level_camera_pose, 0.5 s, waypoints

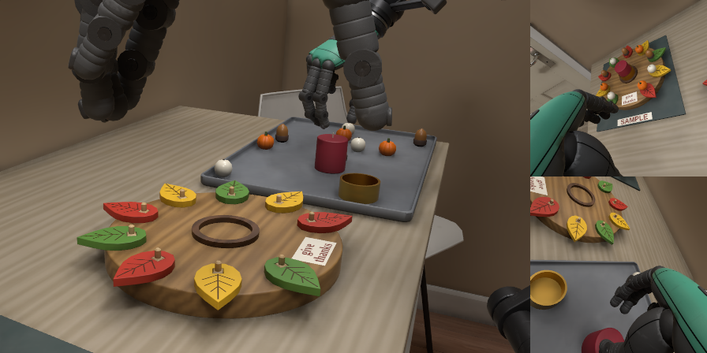R 118 184 835, 4 100 1, -87 3 -49, 40, tips 15 19 125, 23 74 126, 6 74 126, -10 40 66, -22 39 59. L -6 50 261, 0 100 0, 100 0 -7, 96, tips 15 12 123, 21 -106 124, 4 -106 125, -13 -107 122, -28 -104 102. Base. Camera 282, 2 32 95, 100 -6 0
R530546459504600501413503451040t500500500i500500500m500500500r500500500l500500500 L498513315500600500600500493096t500500500i500500500m500500500r500500500l500500500 B500500500

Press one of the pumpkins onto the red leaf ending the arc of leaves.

R554551488500600500436500423038t500501500i500499500m501500500l501500501 L498512315500600500600500493096
